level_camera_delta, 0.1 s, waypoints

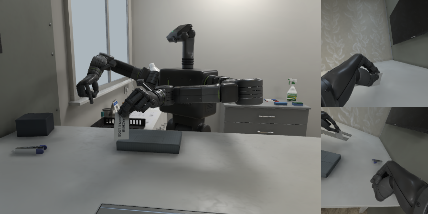R -307 215 1113, 17 93 -33, -44 -23 -87, 0, tips 21 44 80, 18 48 125, 6 43 75, -10 40 66, -22 39 59. L -115 186 773, -64 54 -54, -3 69 72, 0, tips 14 -40 123, 23 -49 125, 6 -50 125, -10 -43 56, -22 -42 51. Camera 346, 0 21 98, 100 0 0

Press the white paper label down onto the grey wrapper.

R552485411502466498500t500500500i500500500m500500500r500500500l500500500 L528501533501558502500t505465481i495519490m498517489r501501500l501501500
